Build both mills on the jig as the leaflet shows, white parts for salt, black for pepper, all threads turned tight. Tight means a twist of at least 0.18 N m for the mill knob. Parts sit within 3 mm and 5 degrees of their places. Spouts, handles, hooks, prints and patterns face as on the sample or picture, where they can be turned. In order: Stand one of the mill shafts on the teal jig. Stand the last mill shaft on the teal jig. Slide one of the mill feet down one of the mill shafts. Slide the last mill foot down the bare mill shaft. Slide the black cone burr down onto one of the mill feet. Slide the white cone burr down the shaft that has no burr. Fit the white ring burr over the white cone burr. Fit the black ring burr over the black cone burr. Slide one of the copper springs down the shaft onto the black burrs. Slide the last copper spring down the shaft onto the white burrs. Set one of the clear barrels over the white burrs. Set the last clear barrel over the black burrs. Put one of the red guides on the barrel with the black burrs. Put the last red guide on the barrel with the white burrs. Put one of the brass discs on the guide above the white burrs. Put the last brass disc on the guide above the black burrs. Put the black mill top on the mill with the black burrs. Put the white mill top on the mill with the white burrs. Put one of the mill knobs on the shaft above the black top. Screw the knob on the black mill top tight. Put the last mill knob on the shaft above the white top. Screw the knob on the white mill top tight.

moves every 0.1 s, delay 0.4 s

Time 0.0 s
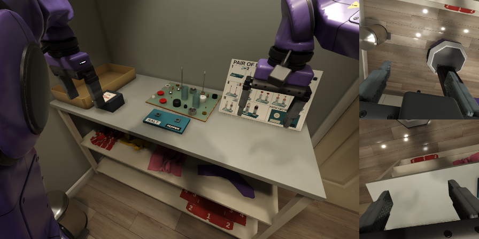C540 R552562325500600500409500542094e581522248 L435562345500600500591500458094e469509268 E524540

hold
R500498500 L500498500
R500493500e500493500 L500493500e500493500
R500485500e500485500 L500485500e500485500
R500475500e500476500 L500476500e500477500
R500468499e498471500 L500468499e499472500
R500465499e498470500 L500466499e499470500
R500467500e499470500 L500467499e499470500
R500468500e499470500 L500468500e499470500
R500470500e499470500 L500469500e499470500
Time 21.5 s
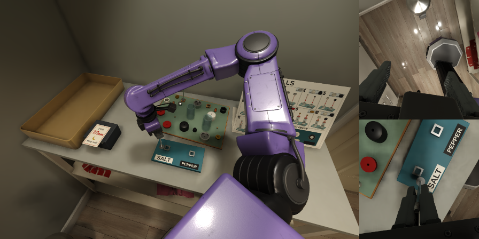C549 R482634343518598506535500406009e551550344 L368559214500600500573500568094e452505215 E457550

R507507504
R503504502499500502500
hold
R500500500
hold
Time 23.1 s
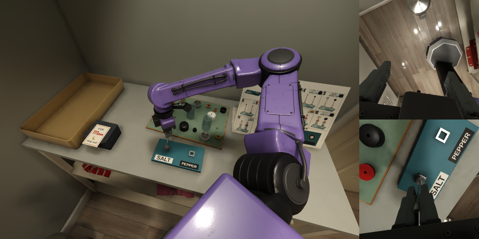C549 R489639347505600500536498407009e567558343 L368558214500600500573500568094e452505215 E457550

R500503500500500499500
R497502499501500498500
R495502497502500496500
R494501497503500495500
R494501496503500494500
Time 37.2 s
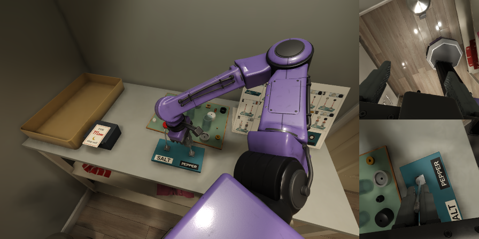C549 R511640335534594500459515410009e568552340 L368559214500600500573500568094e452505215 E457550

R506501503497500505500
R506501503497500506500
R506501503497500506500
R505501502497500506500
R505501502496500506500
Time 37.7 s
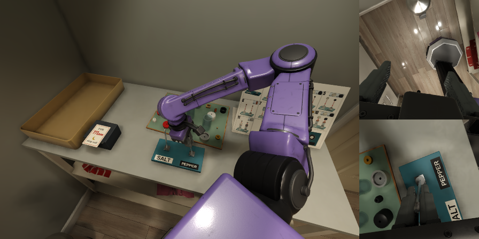C549 R512640336530595498458511410009e575557339 L368559214500600500573500568094e452505215 E457550

R505501502497500505500
R504503502497500504500
R502504501
R501504501
R500500500500500500500
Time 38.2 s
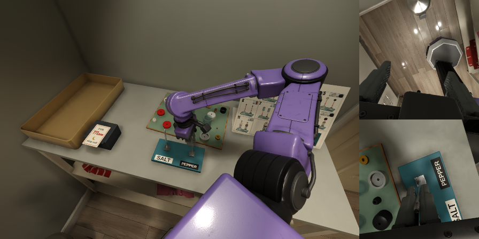C549 R514641337523597494457504410009e582563336 L368559214500600500573500568094e452505215 E457550

hold
hold
hold
hold
hold
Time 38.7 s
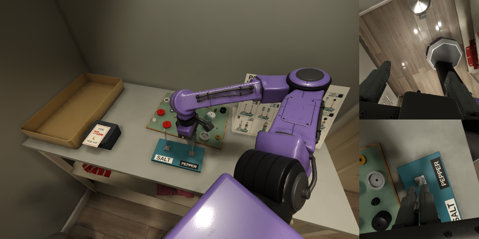C549 R515641338519598492457501410009e586568334 L368559214500600500573500568094e452505216 E457550

R500500500500500500517
hold
hold
hold
R500496500
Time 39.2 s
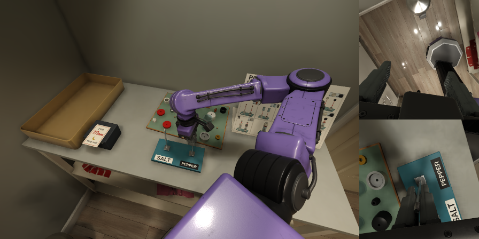C549 R515641338519598492457501410020e586568334 L368559214500600500573500568094e452505215 E457550

R500486500
R500471500499500501500
R500455499
R501444500499499500533
R503443502499497499500e502497498
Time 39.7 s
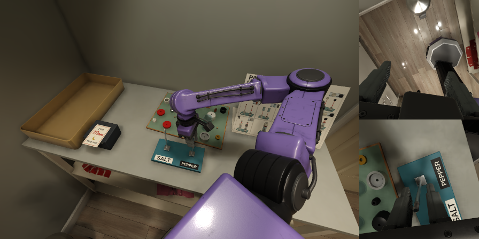C549 R515640338519598492457501410026e586568334 L368559214500600500573500568094e452505215 E457550

R507450507499494497500e501495499
R513465516499492496500e501501499
R519481525498490495500e503507499
R525494533498488494500
R528506537498486494500
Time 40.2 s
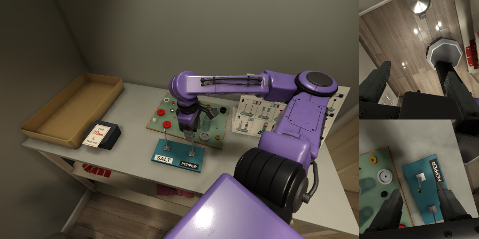C549 R516622338519598491459500409059e588569332 L368559214500600500573500568094e452505215 E457550

R528517536499485493500
R526530533499483493500
R524545531499481491500
R521557528499480491500
R518564524500481491500
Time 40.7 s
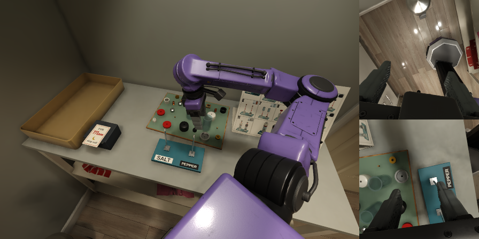C549 R523618348526596492472500404059e590571331 L368559214500600500573500568094e452505215 E457550

R514565519500484493500
R509562512501489496500
R504556506
R501547502
R500535501501498500500
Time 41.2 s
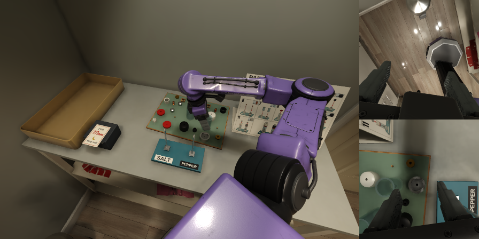C549 R532638360539592498497499400059e588572332 L368559214500600500573500568094e452505215 E457550

R499521500
hold
hold
hold
hold
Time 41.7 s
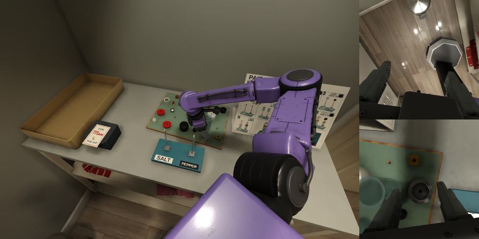C549 R533655361541591501503500400059e583569336 L368559214500600500573500568094e452505215 E457550

R501507500
R501513500
R501520500
R500522500
R500521500
R499517500
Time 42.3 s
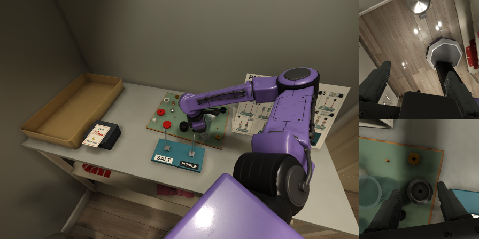C549 R533657361540591501503500400059e582568337 L368559214500600500573500568094e452505215 E457550

R499511500
hold
hold
R500501500500500501483
hold
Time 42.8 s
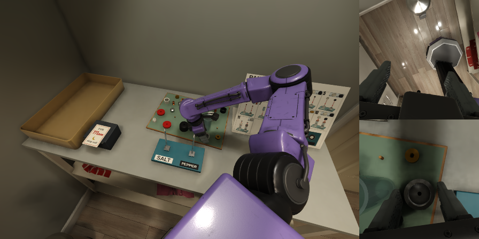C549 R533664361541591501503500400059e577568339 L368559214500600500573500568094e452505215 E457550

hold
hold
hold
hold
R500490500500500500490
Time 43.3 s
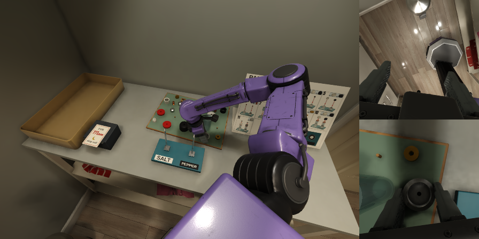C549 R533665361540592501503500400049e577568339 L368559214500600500573500568094e452505215 E457550

R500478500
R500461500
R500449499
R500445499
R498447498
R491454496
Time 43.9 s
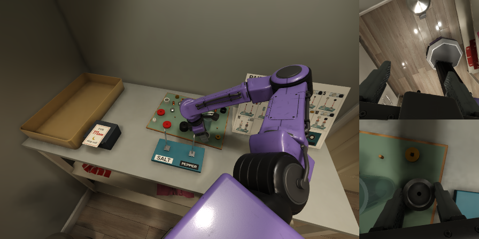C549 R533660361540592501503500400049e581568337 L368559214500600500573500568094e452505215 E457550

R482462494
R470470490
R461476486
R455476484e457458516
R453473483e455461513
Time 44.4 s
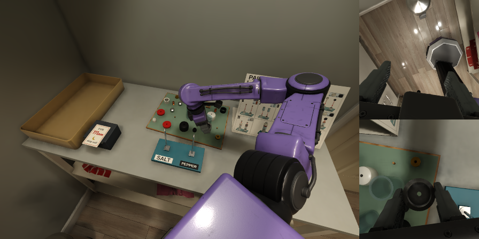C549 R532643361539592501503500400049e587570333 L368559214500600500573500568094e452505215 E457550

R452465483e456464509
R452459482
R452457482
R451458482
R450465481
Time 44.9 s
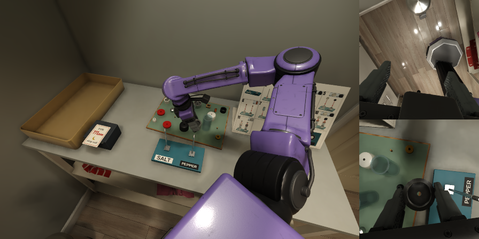C549 R516631355540591502503500400049e571553339 L368559214500600500573500568094e452505215 E457550

R450474482e452475496
R456488484e456485498
R464500487e463494500
R476511491e474502503
R487517495
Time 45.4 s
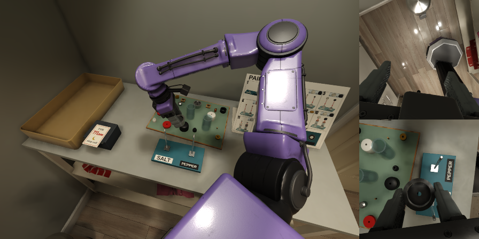C549 R499618349540592502503500400049e558542339 L368559214500600500573500568094e452505215 E457550

R495515498
hold
hold
hold
hold
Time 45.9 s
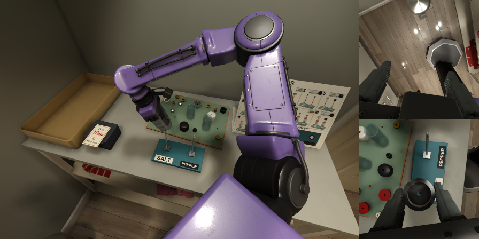C549 R487619345540592501503500400049e544539340 L368559214500600500573500568094e452505215 E457550

hold
R499500500
R499501500
R499503500
R499504500
R500506500500500499500
R500506500
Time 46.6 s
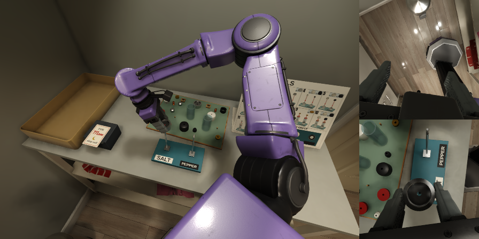C549 R487620345540592501503500400049e543540340 L368559214500600500573500568094e452505215 E457550

R500507500
R500507500
R500508500
R500508500
R500508500
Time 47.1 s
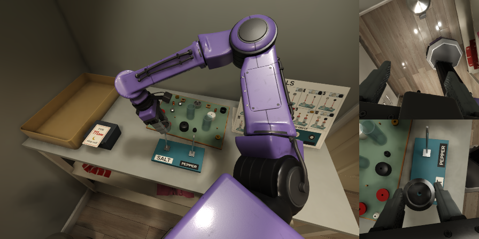C549 R487623345541591501503500400049e542540340 L368559214500600500573500568094e452505215 E457550

R500507500
R500507500
R500507500
hold
hold
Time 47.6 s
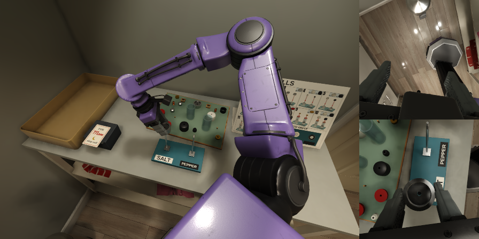C549 R487625345541591501503500400049e541541341 L368559214500600500573500568094e452505215 E457550

hold
hold
R501509500
R501519500e496511505
R501533500e493519508
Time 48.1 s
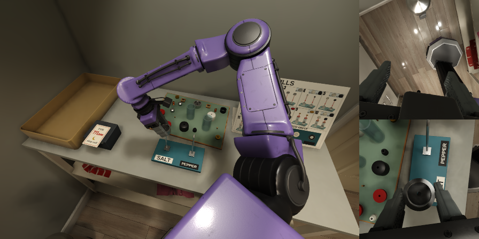C549 R487627345541591501503500400049e541542341 L368559214500600500573500568094e452505215 E457550

R500542500e490523509
R500549500e488526509
R500552500e486527508
R500554499e486529508
R500552499
R500546499
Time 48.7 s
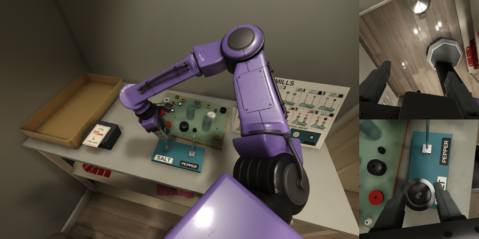C549 R487635345541591501503500400049e539547343 L368559214500600500573500568094e452505215 E457550

R500537500
R500527500
R500519500
hold
hold
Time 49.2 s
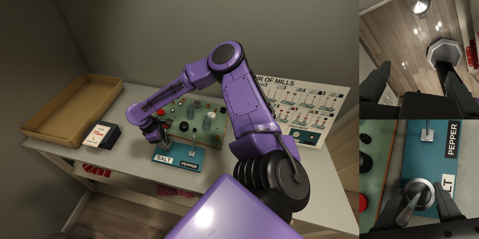C549 R487656345541591501503500400049e532558346 L368559214500600500573500568094e452505215 E457550

hold
hold
hold
R500500499500500500516
hold
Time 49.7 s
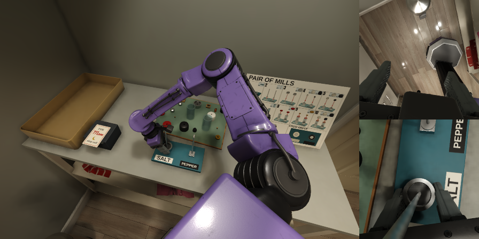C549 R487663345541591501503500400049e531561346 L368559214500600500573500568094e452505215 E457550

hold
hold
R501495500
R501485501e507494500
R501470501e511484498
R500454501e514476496
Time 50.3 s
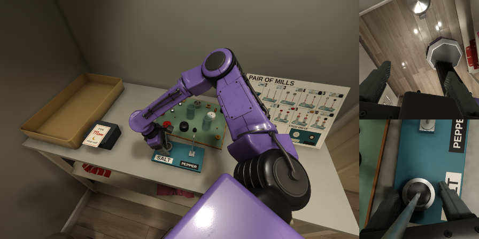C549 R487663345541591501503500400065e531561346 L368559214500600500573500568094e452505215 E457550

R499441500e518470494
R499432500e518466491
R500429499500500499500e518465489
R500427500e517464487
R501432500e515468487
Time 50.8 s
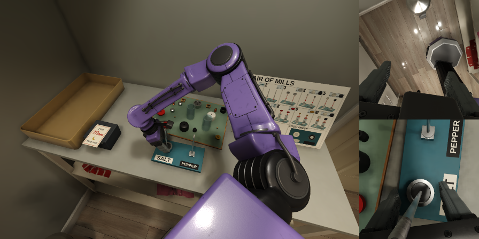C549 R487654345540591501503500400065e533557346 L368559214500600500573500568094e452505215 E457550

R501441503
R506454510
R513468523
R521482537
R528494550e525511504
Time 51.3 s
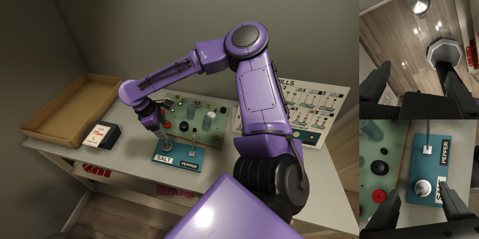C549 R487627346541591502503501400065e541544342 L368559214500600500573500568094e452505215 E457550

R533503558e526519507
R535509563
R537512564
R537514564
R537515564e513522506
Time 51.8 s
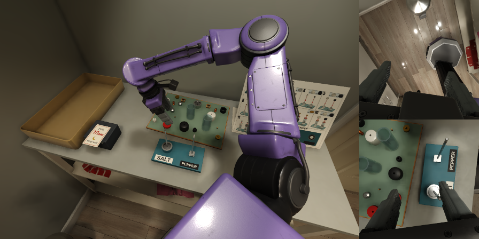C549 R494618359541591501503500400065e550542341 L368559214500600500573500568094e452505215 E457550

R536516564e508523507
R536517564e503522507
R536518564501500500500e498523508
R535520562
R533523558
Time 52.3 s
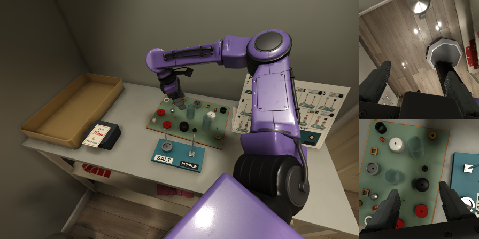C549 R507622381541591501503500400065e556548343 L368559214500600500573500568094e452505215 E457550

R530527553
R527532548
R522536542
R518540535
R513544527
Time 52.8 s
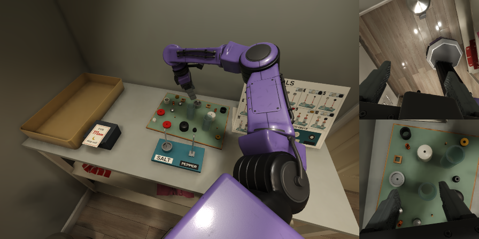C549 R521630406541591500502499400065e554558346 L368559214500600500573500568094e452505215 E457550

R510546519
R506543512
R503538507
R500528504
hold
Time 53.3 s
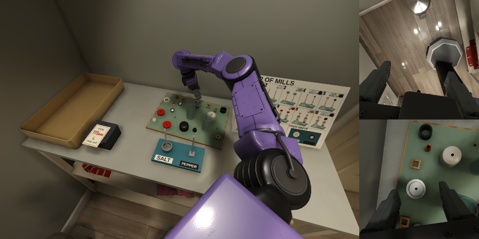C549 R528643418541591500502499400065e546566348 L368559214500600500573500568094e452505215 E457550

hold
R500502500
hold
hold
hold
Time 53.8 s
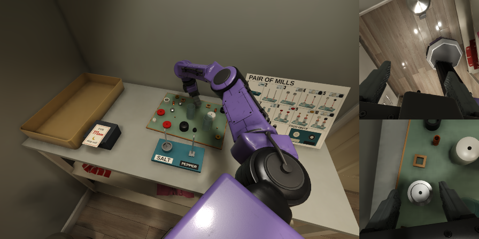C549 R529655420541591501503500400065e540575348 L368559214500600500573500568094e452505215 E457550

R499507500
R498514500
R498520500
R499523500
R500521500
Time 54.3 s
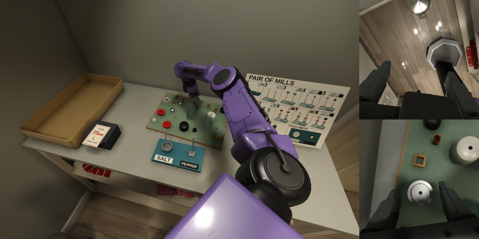C549 R529656420541591501503500400065e540576348 L368559214500600500573500568094e452505215 E457550

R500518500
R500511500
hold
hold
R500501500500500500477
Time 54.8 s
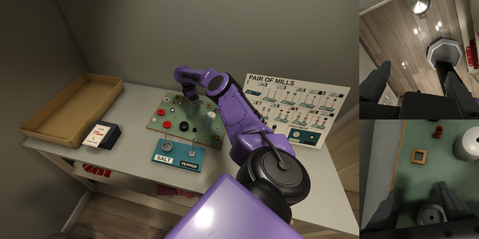C549 R529663420541591501503500400065e537580348 L368559214500600500573500568094e452505215 E457550

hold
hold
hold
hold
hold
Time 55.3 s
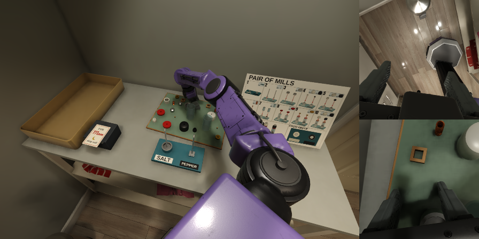C549 R529665421541591501503500400046e535583348 L368559214500600500573500568094e452505215 E457550

R500491500
R499482499500501500517
R494476498e510484502
R486475495
R475480492
R466486489
R465492489
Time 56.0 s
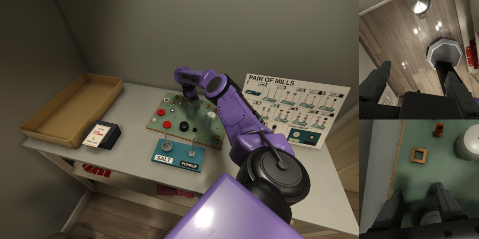C549 R529662420541591501502500400059e536581348 L368559214500600500573500568094e452505215 E457550

R470496490
R481498493499500501500
hold
hold
hold
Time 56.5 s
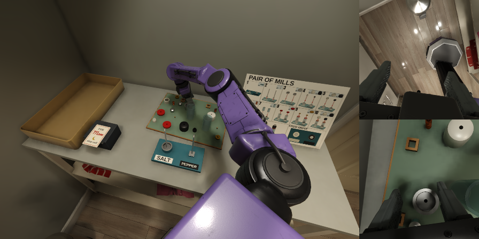C549 R518656417541591501502500400059e534577348 L368559214500600500573500568094e452505215 E457550

hold
hold
R500506499
R500513499
R500520499
R500522499
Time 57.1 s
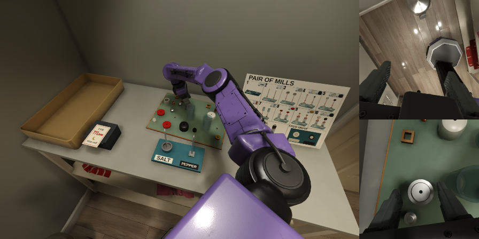C549 R516656416540592500502499400059e533577348 L368559214500600500573500568094e452505215 E457550

R500521500
R500517500
R500512500
hold
hold
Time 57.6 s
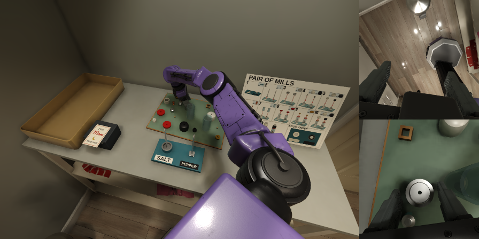C549 R515662416540592500502499400059e531581347 L368559214500600500573500568094e452505215 E457550

R500500500501499500483
hold
hold
hold
hold
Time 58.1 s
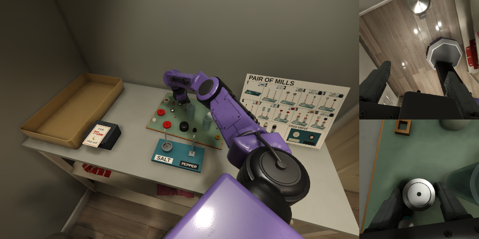C549 R516665416540592500502499400059e529583347 L368559214500600500573500568094e452505215 E457550

R500500500500501500490
hold
hold
hold
hold
R500489500
